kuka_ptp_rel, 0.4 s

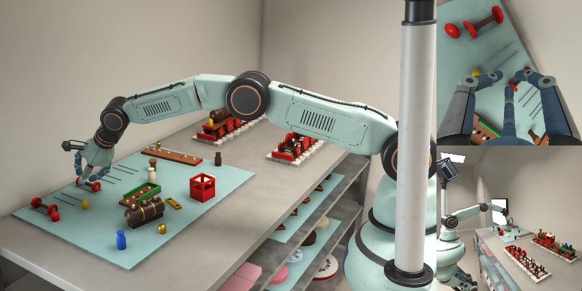R joints -18 62 40 -14 39 87, 782 230 81, 55 6 -84, 42 -88 21, 26, tips 0 -21 147, 18 11 147, -19 11 147. Torso joints 286. Base. Camera -174 1033 683, 49 -78 -39, -84 -54 1

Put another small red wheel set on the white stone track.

PTP_REL {A1 -0.11, A2 -0.05, A3 0.10, A4 -0.21, A5 -0.03, A6 0.22}
GRIP(26.6)
SET_base({forward 3.0, left -42.2, turn_left -0.45})
